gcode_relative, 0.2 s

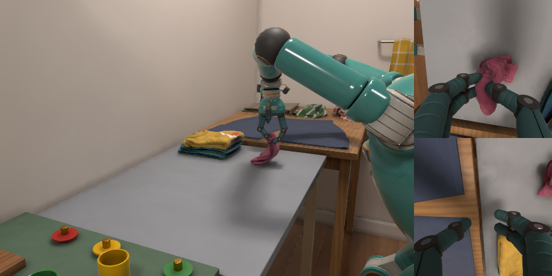R 575 -184 128, 1 0 -100, -10 100 0, 34, tips 0 -27 145, 12 25 147, -12 25 147. L 477 -10 92, -7 -1 -100, 98 19 -7, 1, tips 0 9 143, 12 -9 145, -12 -9 145. Base. Camera 16 1133 425, 52 -81 -26, -84 -54 -1

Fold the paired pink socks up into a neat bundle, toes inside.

T1 G91 G1 X0.0 Y0.0 Z0.0 A0.0 B0.0 C0.0 S34.4
T2 G91 G1 X-2.2 Y0.1 Z0.7 A0.0 B-0.2 C0.0 S0.0
